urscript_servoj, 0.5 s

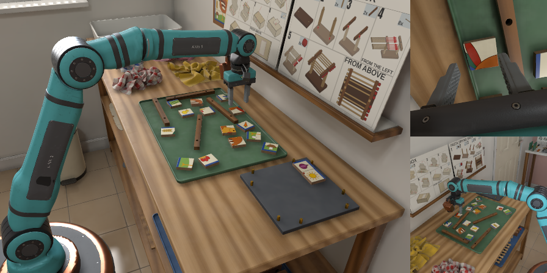R joints 7 22 76 -1 81 -82, 873 -98 54, 0 -1 -100, -97 25 0, 56. Camera 69 -945 646, 51 67 -55, 80 -61 0
servoj([0.1180, 0.3842, 1.3274, -0.0092, 1.4224, -1.4386])
rq_move(126)

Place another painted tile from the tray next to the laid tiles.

servoj([-0.0191, 0.4213, 1.2730, 0.0010, 1.4398, -1.3170])
